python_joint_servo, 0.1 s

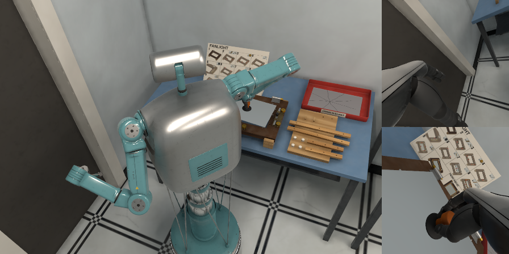R joints 20 93 -73 126 1 -58 115, 278 -485 117, -1 -11 -99, 82 -56 5, 13, tips 16 33 123, 24 60 126, 6 62 127. L joints -33 9 71 130 66 -89 -38, 151 490 196, 0 0 -100, -100 0 0, 96, tips 15 12 123, 21 -106 124, 4 -106 125. Torso joints 426. Base. Camera -871 332 1401, 65 -25 -72, -45 -89 -9
right.servo_j([0.343, 1.621, -1.280, 2.193, 0.022, -1.020, 2.002])
right.gripper.move(0.013)
right.move_thumb(0.016, 0.033, 0.123)
right.move_index(0.024, 0.060, 0.126)
right.move_middle(0.006, 0.062, 0.127)
left.servo_j([-0.570, 0.151, 1.236, 2.271, 1.159, -1.554, -0.666])
left.gripper.move(0.096)
left.move_thumb(0.015, 0.012, 0.123)
left.move_index(0.021, -0.106, 0.124)
left.move_middle(0.004, -0.106, 0.125)
torso.move(0.426)
base.move(0.000, 0.000, 0.000)

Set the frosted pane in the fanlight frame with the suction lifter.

right.servo_j([0.339, 1.633, -1.283, 2.199, 0.006, -1.003, 1.994])
right.gripper.move(0.000)
right.move_thumb(0.019, 0.059, 0.112)
right.move_index(0.021, 0.046, 0.121)
right.move_middle(0.006, 0.052, 0.123)
left.servo_j([-0.570, 0.151, 1.237, 2.269, 1.159, -1.554, -0.667])
